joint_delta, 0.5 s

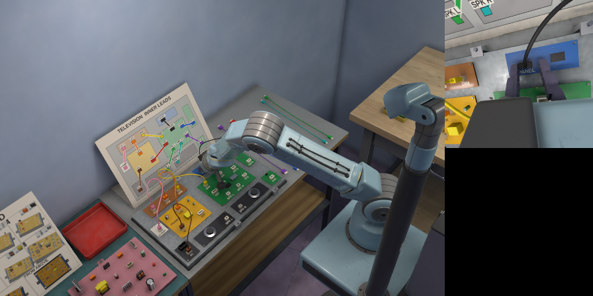R joints -36 52 -26 102 -29 -10 61, 675 162 54, 62 0 -78, 0 -100 0, 30. Torso joints 573. Base. Camera -267 877 1343, 53 -46 -71, -71 -70 -7

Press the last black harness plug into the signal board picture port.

R586418624530399585445500 B500500500
